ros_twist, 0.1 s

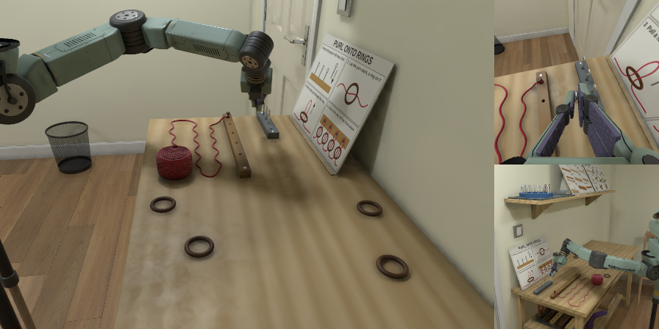R 861 -98 105, 44 50 -75, 76 -65 1, 5. Base. Camera 221 -908 462, 53 70 -49, 81 -59 4

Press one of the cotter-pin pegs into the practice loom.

twist: {linear: {x: -0.131, y: 0.155, z: -0.005}, angular: {x: 0.00, y: -0.03, z: -0.18}}
gripper: {position: 0.000}
cmd_vel: {linear: {x: 0.000, y: 0.000}, angular: {z: 0.00}}
